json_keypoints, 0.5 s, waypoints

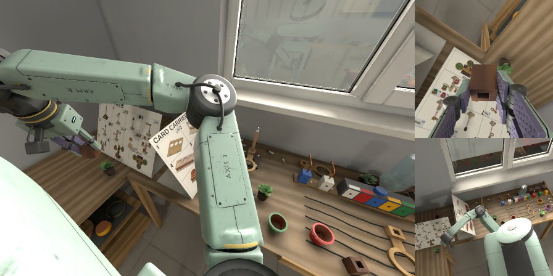R 306 518 281, 24 23 -94, -67 74 0, 33. Base. Camera 229 45 573, 65 41 -64, 53 -85 0
{"arm": {"points": [276.9, 491.0, 393.8, 323.9, 498.3, 280.4, 288.3, 537.8, 280.7]}, "base": [0.0, 0.0, 0.000]}

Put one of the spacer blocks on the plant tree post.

{"arm": {"points": [417.0, 381.6, 464.4, 465.6, 390.6, 352.8, 438.6, 425.7, 352.6]}}
